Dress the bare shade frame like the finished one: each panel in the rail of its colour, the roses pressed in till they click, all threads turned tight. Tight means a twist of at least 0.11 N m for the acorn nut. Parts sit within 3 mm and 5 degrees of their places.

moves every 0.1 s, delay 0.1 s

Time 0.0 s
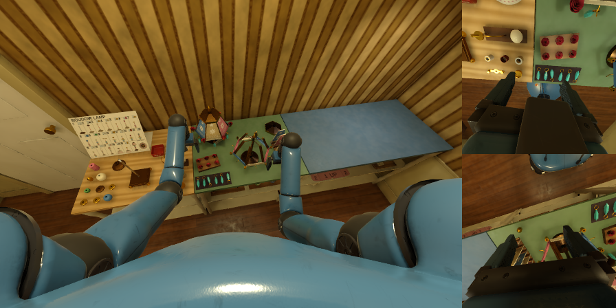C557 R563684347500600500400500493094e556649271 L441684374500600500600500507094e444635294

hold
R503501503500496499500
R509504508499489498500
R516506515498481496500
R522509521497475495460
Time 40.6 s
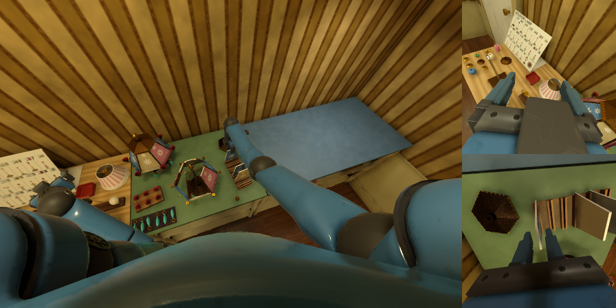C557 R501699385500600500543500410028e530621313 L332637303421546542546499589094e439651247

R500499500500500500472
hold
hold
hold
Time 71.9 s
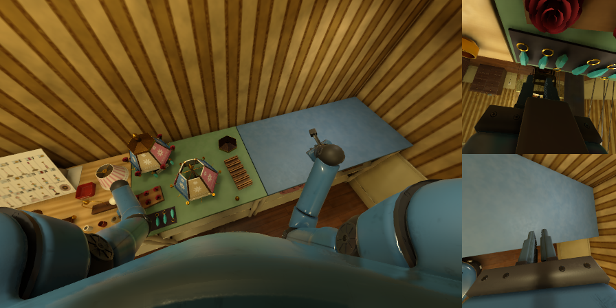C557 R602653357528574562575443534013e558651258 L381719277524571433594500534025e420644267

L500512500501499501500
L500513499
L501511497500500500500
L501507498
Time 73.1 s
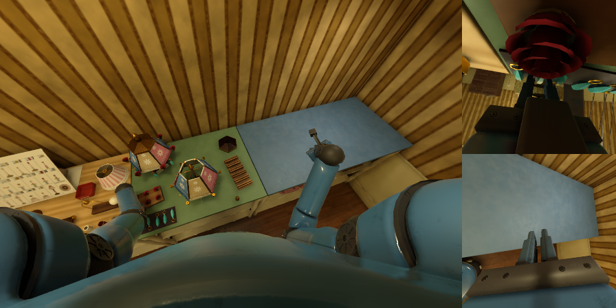C557 R602653357528574562575443534013e558651258 L381728277524571434594500534025e416641271

L500500500
hold
hold
hold
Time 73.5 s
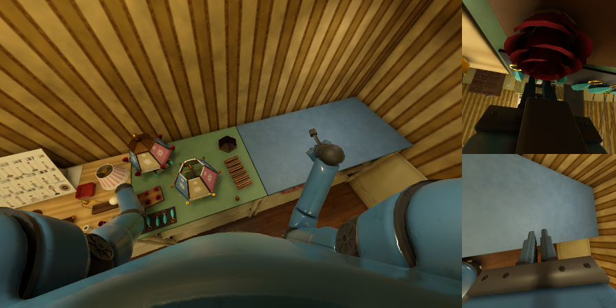C557 R602653357528574562575443534013e558651258 L381728277524571434594500534017e416641271

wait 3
L500489501501501500500
L500478503502503499500
L500478512505512497500
L500483522509521495500
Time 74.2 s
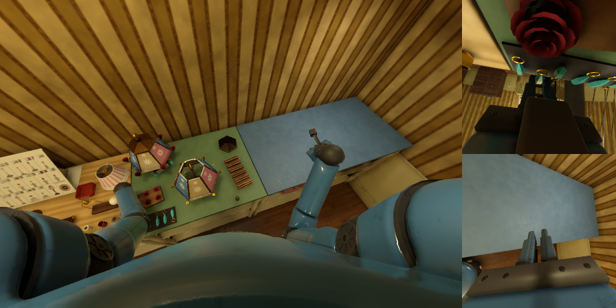C557 R602653357528574562575443534013e558651258 L381724277523572434595499532017e420644268

L501487528510526493500
L503491531510527493500
L504492534509528493500
L506491535508529492500
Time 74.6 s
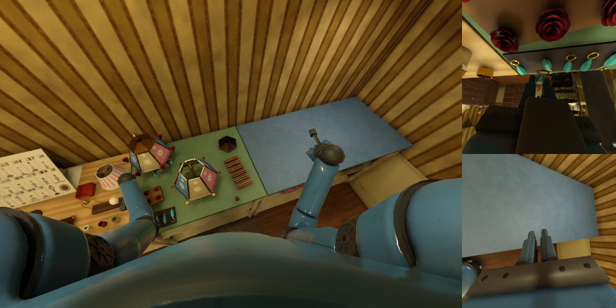C557 R602653357528574562575443534013e558651258 L382718289507580440599488495017e427646266

L510489536507529492500
L513488536506529492500
L515487536505529492500
L517487535505529493500
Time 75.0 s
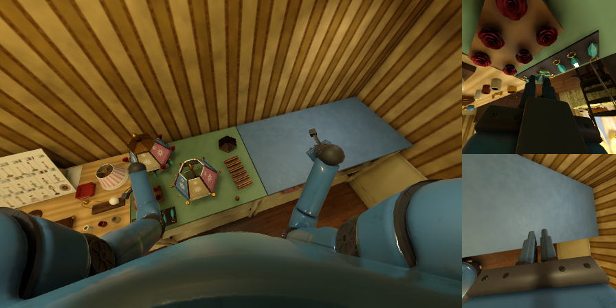C557 R602653357528573562575443534013e558651258 L386713305491586449585480452017e431647268

L517488531506529493500
L516489527507529493500
L515489525508529494500
L514488524509529495500
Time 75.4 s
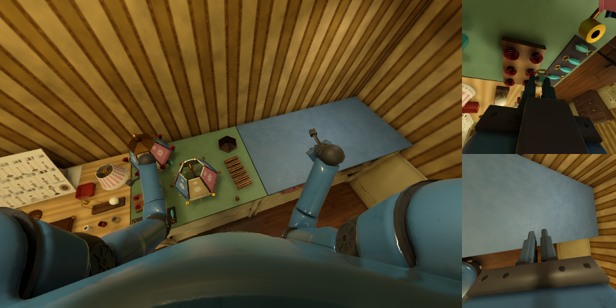C557 R602653357528574562575443534013e558651258 L393708319481591464553478418017e436648267

L514486523509529496500
L515483524508529496500
L518481528506530497500
L520479533504530498500
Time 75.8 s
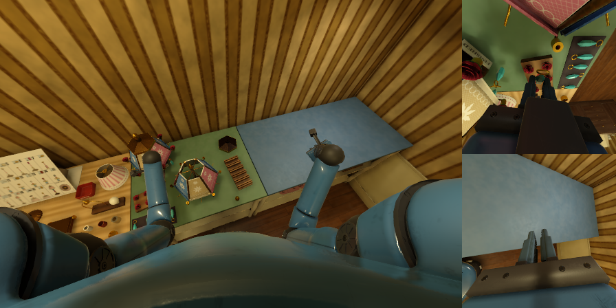C557 R602653357528573562575443534013e558651259 L400701330476596486510488401017e440649263

L523482539502530498500
L524487544500530497500
L524496547499529497500
L523503550498527496500
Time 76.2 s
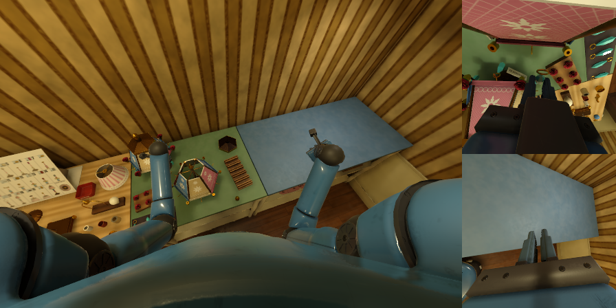C557 R602653357528573562575443534013e558651259 L408694344475597499470492405017e441647269

L522510550498525496500
L521514549499524496500
L522518547499524495500
L524521544499524495500
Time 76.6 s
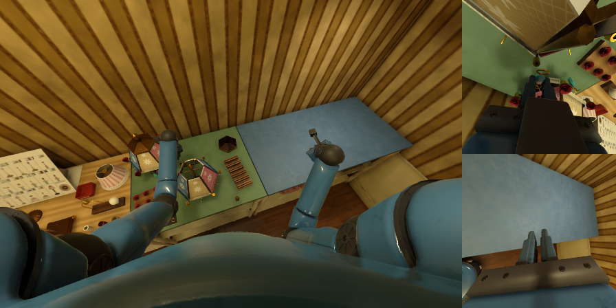C557 R602653357528574562575443534013e558651258 L419698369483598505431492428017e441640286

L526522536499523495500
L527522528499522494500
L523519516500517495500
L518515503500511496500
